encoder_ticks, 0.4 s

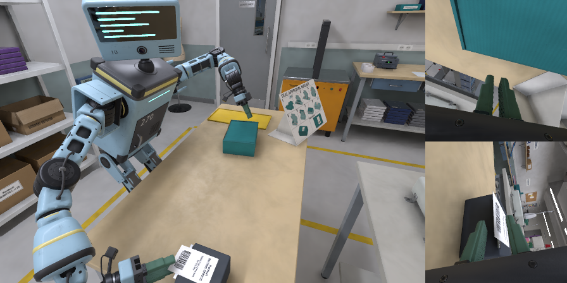R joints 95 69 -109 43 23 79 -31, 541 -557 77, 63 76 -14, 10 10 99, 30. L joints 145 55 -118 119 -103 56 72, 547 229 180, 50 -17 -85, 0 98 -19, 9. Torso joints 395. Base. Camera 782 -810 650, -34 79 -51, 92 39 -2
3129,2830,813,2536,2308,2950,1700,30,3701,2668,705,3397,878,2682,2864,9,395,0,0,2048

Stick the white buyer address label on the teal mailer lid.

3132,2823,817,2551,2305,2928,1699,30,3701,2668,705,3397,878,2682,2863,10,395,0,0,2048
